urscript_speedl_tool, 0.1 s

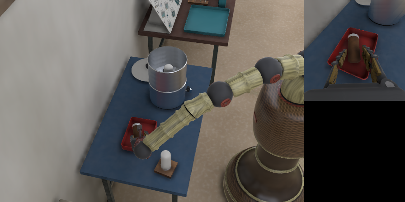R -125 1470 1052, -12 66 74, 99 0 16, 56. Camera 1531, -3 75 66, 100 4 0

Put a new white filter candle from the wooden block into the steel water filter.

speedl(in_tool([0.064, 0.092, -0.200, 0.12, -0.37, -0.62]), a=5)
rq_move(147)
